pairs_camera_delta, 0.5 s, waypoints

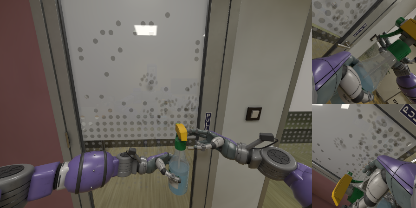R 135 131 386, -100 1 -4, -4 -21 98, 80, tips 15 -1 124, 24 94 126, 7 94 125, -10 40 66. L 95 252 389, 81 25 -52, -57 17 -80, 61, tips 15 -11 124, 20 -89 127, 4 -86 125, -13 -88 122. Base. Head 10 12. Camera 645, 0 -98 -21

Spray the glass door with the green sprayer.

R: position x=-45 y=+2 z=-1 rotation rx=-0.5 ry=-0.6 rz=+0.4 grip=+1 thumb thumb_x=+0 thumb_y=-1 thumb_z=+0 index index_x=+0 index_y=+0 index_z=+0 middle middle_x=+0 middle_y=+0 middle_z=+0 ring ring_x=+0 ring_y=+0 ring_z=+0 | L: position x=+0 y=-1 z=+0 rotation rx=+0.1 ry=+0.0 rz=+0.1 grip=-15 thumb thumb_x=+4 thumb_y=-49 thumb_z=-16 index index_x=+0 index_y=+20 index_z=+0 middle middle_x=+0 middle_y=+20 middle_z=-4 ring ring_x=+1 ring_y=+7 ring_z=-1 | base forward=+0 left=+0 turn_left=+0.0 | head pan=+0.0 tilt=+0.1
